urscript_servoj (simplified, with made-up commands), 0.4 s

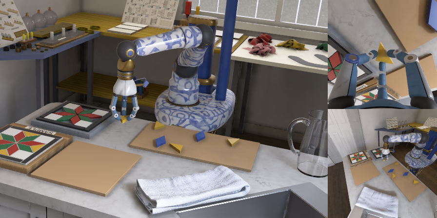R joints -34 51 -75 88 50 80 -69, 554 -80 84, 0 0 -100, 91 41 1, 26, tips 0 -21 146, 19 11 147, -18 10 147. Torso joints 523. Base. Camera 2135 602 789, -88 -29 -36, -34 94 7
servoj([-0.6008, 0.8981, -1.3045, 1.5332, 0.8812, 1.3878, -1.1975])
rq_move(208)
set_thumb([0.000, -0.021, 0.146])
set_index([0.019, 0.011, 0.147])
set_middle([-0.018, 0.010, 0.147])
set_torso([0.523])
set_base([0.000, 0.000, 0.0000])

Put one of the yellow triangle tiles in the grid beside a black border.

servoj([-0.4062, 0.8799, -1.2787, 1.5394, 0.8574, 1.3677, -1.4350])
rq_move(234)
set_thumb([0.000, -0.017, 0.145])
set_index([0.011, 0.007, 0.144])
set_middle([-0.011, 0.007, 0.144])
